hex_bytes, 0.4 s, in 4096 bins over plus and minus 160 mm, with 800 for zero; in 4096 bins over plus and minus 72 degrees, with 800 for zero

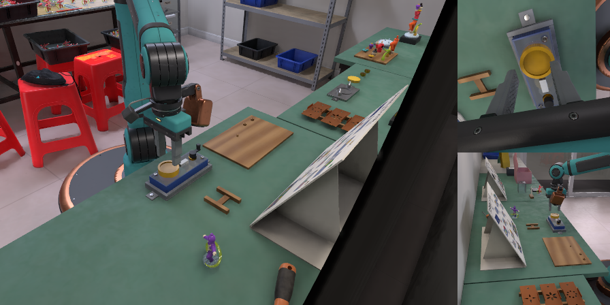R -114 474 659, 0 100 -1, -76 1 64, 43. Camera 570, 4 57 82, 100 -6 0

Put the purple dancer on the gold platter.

95141C70E7FF7FFC47AC2
